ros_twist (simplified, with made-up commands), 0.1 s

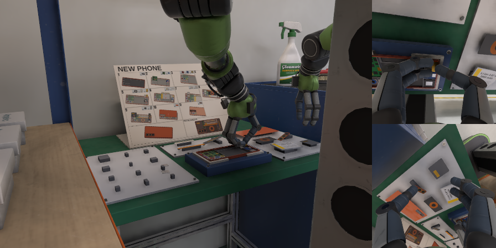R 298 -292 87, 0 0 -100, -87 50 0, 65, tips 0 -42 146, 12 40 147, -12 40 147. L 322 -68 26, 0 -7 -100, 2 -100 7, 2, tips 0 10 129, 12 -10 130, -12 -9 131. Base. Camera -282 428 271, 87 -44 -23, -46 -89 -2

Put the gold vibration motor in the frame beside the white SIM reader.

right_twist: {linear: {x: 0.000, y: 0.000, z: 0.000}, angular: {x: 0.00, y: 0.00, z: 0.00}}
right_gripper: {position: 0.065}
right_thumb: {thumb_x: 0.000, thumb_y: 0.000, thumb_z: 0.000}
right_index: {index_x: 0.000, index_y: 0.000, index_z: 0.000}
right_middle: {middle_x: 0.000, middle_y: 0.000, middle_z: 0.000}
left_twist: {linear: {x: 0.000, y: 0.000, z: 0.000}, angular: {x: 0.00, y: 0.00, z: 0.00}}
left_gripper: {position: 0.008}
left_thumb: {thumb_x: 0.000, thumb_y: 0.010, thumb_z: 0.000}
left_index: {index_x: 0.000, index_y: -0.010, index_z: 0.001}
left_middle: {middle_x: 0.000, middle_y: -0.010, middle_z: 0.002}
cmd_vel: {linear: {x: 0.000, y: 0.000}, angular: {z: 0.00}}
